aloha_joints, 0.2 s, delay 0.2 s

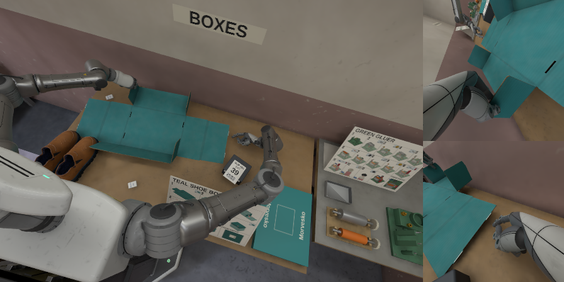R joints 44 60 -58 55 130 -59 -29, 621 -439 37, -37 50 -78, 90 39 -18, 0, tips 27 86 102, 31 118 131, 6 43 71, -11 41 63. L joints 64 58 -77 91 85 -29 -58, 769 238 163, 57 9 -82, -1 99 11, 0, tips 17 -44 133, 18 -57 135, 7 -48 68, -11 -47 60. Torso joints 787. Base. Camera 86 -316 1062, 46 3 -89, 23 -97 9
[1.125, 1.009, -1.340, 1.587, 1.486, -0.510, -1.018, 0.00, 0.017, -0.044, 0.133, 0.018, -0.057, 0.135, 0.007, -0.048, 0.068, -0.011, -0.047, 0.060, 0.774, 1.040, -1.020, 0.954, 2.268, -1.034, -0.498, 0.00, 0.027, 0.086, 0.102, 0.031, 0.118, 0.131, 0.006, 0.043, 0.071, -0.011, 0.041, 0.063, 0.787, 0.000, 0.000, 0.000]

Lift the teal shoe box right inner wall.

[1.126, 1.011, -1.339, 1.589, 1.489, -0.512, -1.018, 0.00, 0.018, -0.066, 0.124, 0.023, -0.033, 0.123, 0.007, -0.048, 0.068, -0.011, -0.047, 0.060, 0.750, 0.999, -1.017, 0.969, 2.283, -0.999, -0.495, 0.00, 0.028, 0.086, 0.102, 0.031, 0.118, 0.131, 0.006, 0.043, 0.069, -0.011, 0.041, 0.063, 0.787, 0.000, 0.000, 0.000]
